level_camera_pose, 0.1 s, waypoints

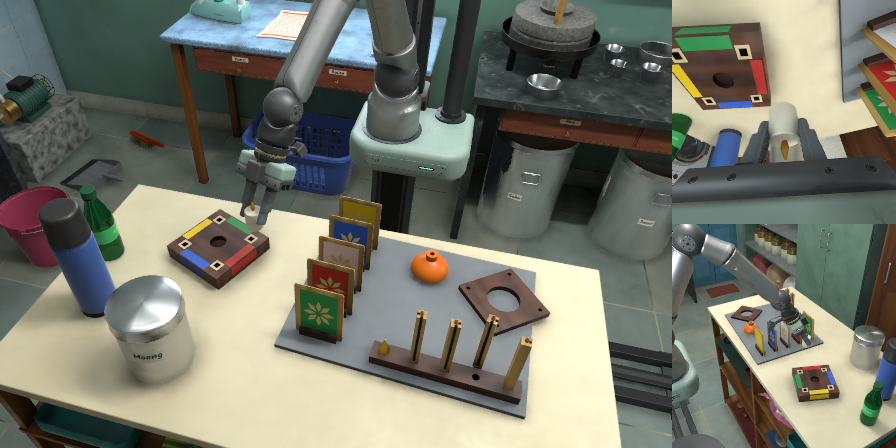R -162 722 817, -29 86 -41, 82 0 -58, 34. Camera 884, 1 67 74, 100 -1 0
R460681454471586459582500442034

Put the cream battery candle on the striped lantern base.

R454684457469586460579500439000
